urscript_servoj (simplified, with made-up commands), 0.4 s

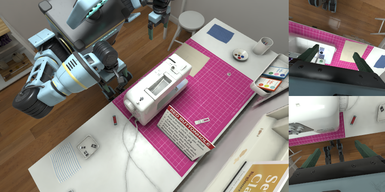R joints 142 37 -84 118 -68 98 -97, 411 -133 255, 0 0 -100, 0 -100 0, 110. L joints 154 53 -86 124 122 -103 75, 371 222 302, 0 0 -100, 0 100 0, 110. Torso joints 318. Base. Camera 782 -302 896, -31 29 -91, 73 69 -3
right: servoj([2.4848, 0.6529, -1.4674, 2.0518, -1.1855, 1.7130, -1.7004])
right: rq_move(0)
left: servoj([2.6897, 0.9282, -1.5068, 2.1593, 2.1311, -1.7906, 1.3055])
left: rq_move(0)
set_torso([0.318])
set_base([0.000, 0.000, 0.0000])

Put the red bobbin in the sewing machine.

right: servoj([2.4852, 0.6557, -1.4668, 2.0545, -1.1847, 1.7131, -1.7003])
left: servoj([2.6911, 0.9262, -1.5061, 2.1605, 2.1325, -1.7900, 1.3088])
set_base([-0.002, 0.035, -0.0471])
